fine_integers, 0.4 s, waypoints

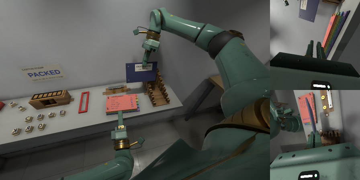R 516 -356 218, -11 40 -91, 91 -34 -26, 3. L 396 -130 69, 89 -42 19, 18 -6 -98, 12. Base. Head -33 46. Camera 134 -44 514, 58 -38 -72, -55 -83 0
51572,-35623,21832,-22768,-15024,-1906,317,39556,-12991,6879,-8368,13591,-16248,1221,0,0,0,-5839,7988

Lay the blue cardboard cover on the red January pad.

48532,-25536,21728,-20678,-12526,290,0,39089,-12401,9387,-5901,10608,-17716,1221,26,28,2,-5832,7988
